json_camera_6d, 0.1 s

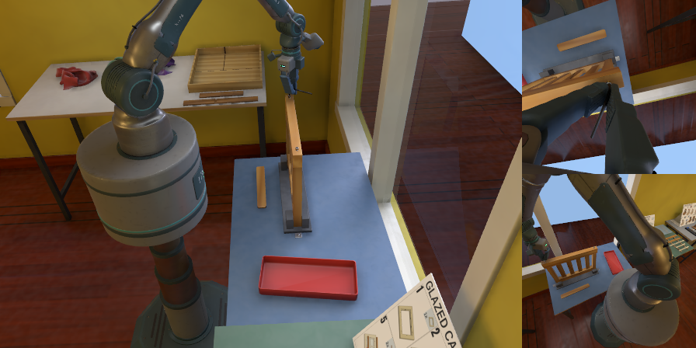R 113 -303 1541, 6 77 63, 51 -57 64, 4. Camera 1119, -6 -77 -64
{"arm": {"position": [0.113, -0.303, 1.541], "rotation": [-0.858, -0.282, 0.429, 0.510, -0.570, 0.644], "gripper": 0.004}}

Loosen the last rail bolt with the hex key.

{"arm": {"position": [0.113, -0.306, 1.544], "rotation": [-0.994, -0.009, 0.110, 0.090, -0.637, 0.765], "gripper": 0.000}}
